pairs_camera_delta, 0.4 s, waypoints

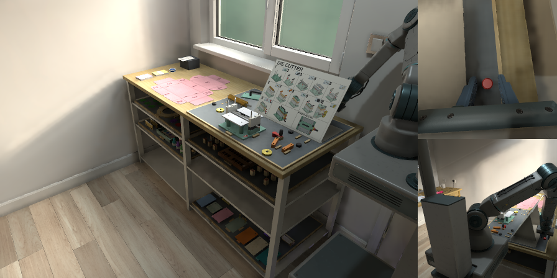R 602 -127 1544, -29 54 79, 79 -33 52, 36. Base. Camera 738, -2 -85 -52

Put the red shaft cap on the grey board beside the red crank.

position x=+0 y=+3 z=+1 grip=-36 | base forward=+0 left=+0 turn_left=+0.0
